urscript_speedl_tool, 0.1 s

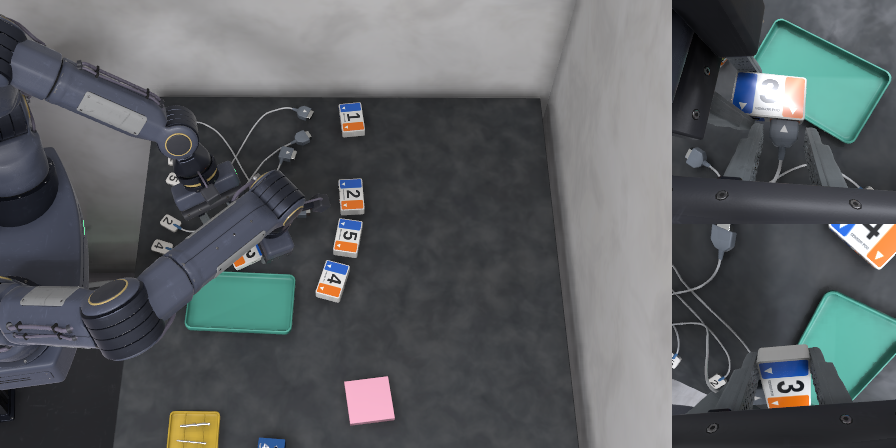R -144 1555 867, -18 97 18, 40 24 -88, 44. L -200 1545 887, 31 90 -31, -90 18 -39, 37. Camera 1662, -1 86 50, 100 1 0

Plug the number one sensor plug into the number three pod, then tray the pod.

speedl(in_tool([0.000, 0.000, 0.000, 0.00, 0.00, 0.00]), a=5) # right
rq_move(174) # right
speedl(in_tool([-0.008, -0.004, -0.095, 0.00, 0.00, 0.00]), a=5) # left
rq_move(170) # left
